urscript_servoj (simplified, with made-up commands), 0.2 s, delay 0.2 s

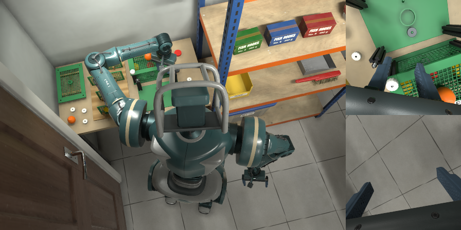R joints 22 34 -124 57 -131 32 -110, 56 -375 435, -29 -25 -92, -7 97 -24, 110. L joints 87 46 -91 106 88 -93 53, 433 201 937, -6 8 -100, 14 99 7, 41. Torso joints 395. Base. Camera -313 -57 2205, 37 12 -92, 19 -98 -5
right: servoj([0.3881, 0.5920, -2.1579, 0.9905, -2.2868, 0.5609, -1.9167])
right: rq_move(0)
left: servoj([1.5199, 0.7956, -1.5918, 1.8535, 1.5326, -1.6223, 0.9229])
left: rq_move(160)
set_torso([0.395])
set_base([0.000, 0.000, 0.0000])

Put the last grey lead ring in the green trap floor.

right: servoj([0.3875, 0.5911, -2.1579, 0.9888, -2.2863, 0.5603, -1.9171])
left: servoj([1.5584, 0.5226, -1.6335, 1.4877, 1.5666, -1.7090, 0.2459])
set_base([0.000, 0.000, 0.0001])
